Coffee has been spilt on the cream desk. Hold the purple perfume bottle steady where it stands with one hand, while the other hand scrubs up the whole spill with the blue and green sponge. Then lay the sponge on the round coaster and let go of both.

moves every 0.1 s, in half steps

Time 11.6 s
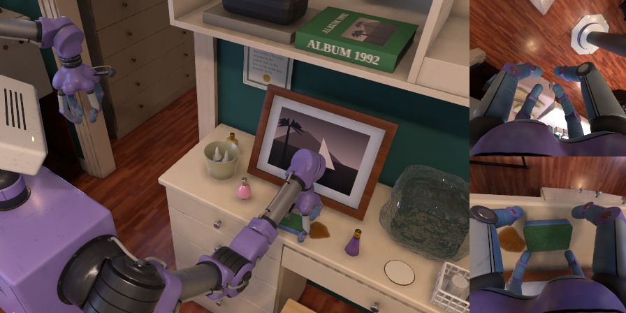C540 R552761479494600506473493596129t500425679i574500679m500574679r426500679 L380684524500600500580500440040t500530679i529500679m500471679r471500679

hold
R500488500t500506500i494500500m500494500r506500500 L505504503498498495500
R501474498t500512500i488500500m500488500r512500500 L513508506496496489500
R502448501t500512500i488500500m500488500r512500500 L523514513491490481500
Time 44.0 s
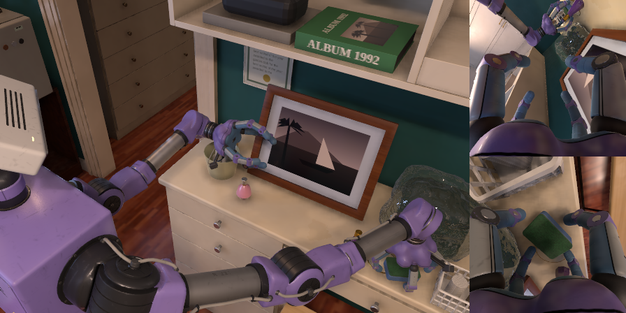C540 R631761431515598511402514511120t500430679i555500679m500570678r446500679 L525704504587503450496600500100t500560679i559500679m500440679r440500679

hold
Rm500500501
Rm500501501
Rm500501502
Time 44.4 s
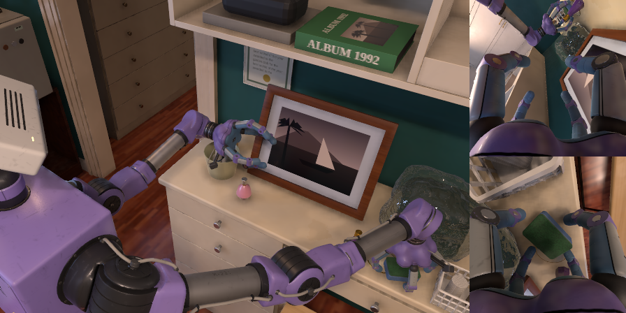C540 R631761431515598511402514511119t500430679i555500679m500569679r446500679 L525704504587503450496600500100t500560679i559500679m500440679r440500679

Rt500516501i494500502m500498501r506500502
Rm500490501
Rt500517500i494500502
Rt500510499i493500501r507500501
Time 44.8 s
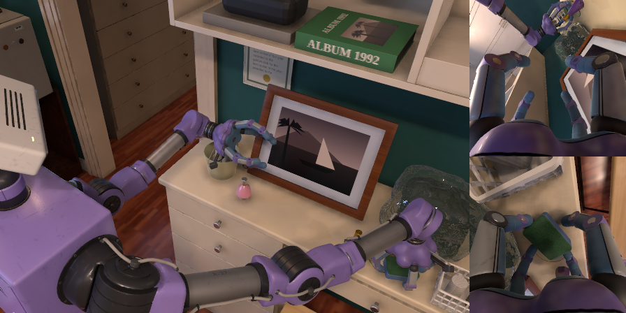C540 R631761431515598511402513512095t500448680i549500681m500562680r451500681 L525704504587503450496600500100t500560679i559500679m500440679r440500679

Ri492500500m500495500r508500500
Ri491500500m500495500r508500500
Ri491500499m500494500r509500499
Rt500502500i490500499m500494500r510500499
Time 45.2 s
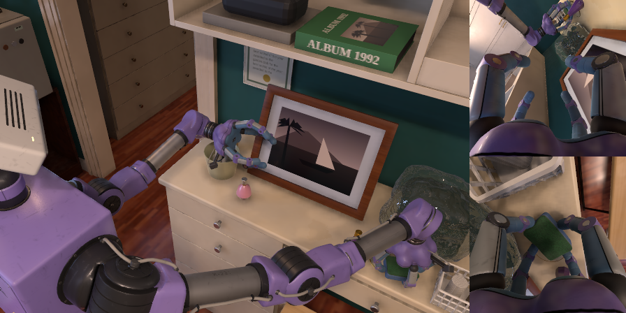C540 R631761431515598511402514512088t500451679i539500681m500559680r459500681 L525704504587503450496600500100t500560679i559500679m500440679r440500679

Ri490500498m500494500r510500498
Ri491500498m500494500r510500498
Rm500493500
Rm500493500
